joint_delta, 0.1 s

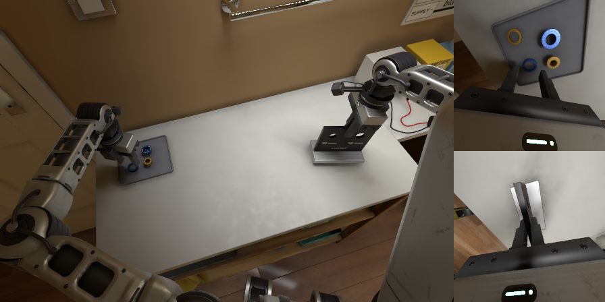R joints 109 3 -124 51 -50 77 -64, 566 -43 125, -1 8 -100, 98 19 0, 10. L joints 91 83 -98 75 -88 83 -8, 391 576 49, 0 1 -100, 0 -100 -1, 42. Torso joints 297. Base. Camera 84 174 690, 52 15 -84, 22 -98 -4

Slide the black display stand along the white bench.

R500503505512492494535491 L500502500502500499500500 B500500500
